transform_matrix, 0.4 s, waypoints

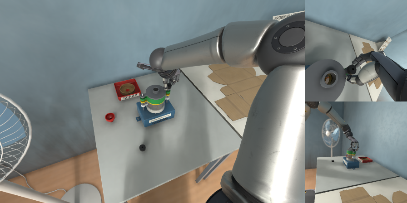R 529 -275 172, 0 -1 -100, 54 -84 1, 35, tips 13 15 104, 20 62 105, 5 62 105, -8 34 51. Base. Head -22 48. Camera 124 -31 581, 62 -26 -74, -38 -92 0
matrix: 0.843 0.537 0.003 0.529 0.537 -0.843 -0.006 -0.275 -0.001 0.006 -1.000 0.172; gripper: 0.035; thumb: 0.013 0.015 0.104; index: 0.020 0.062 0.105; middle: 0.005 0.062 0.105; ring: -0.008 0.034 0.051
base: 0.000 0.000 0.000
head: -0.390 0.832

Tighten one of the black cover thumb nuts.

matrix: 0.127 0.992 0.004 0.528 0.992 -0.127 -0.010 -0.273 -0.010 0.005 -1.000 0.172; gripper: 0.033; thumb: 0.013 0.017 0.104; index: 0.020 0.061 0.105; middle: 0.006 0.063 0.105; ring: -0.008 0.034 0.055
head: -0.388 0.832
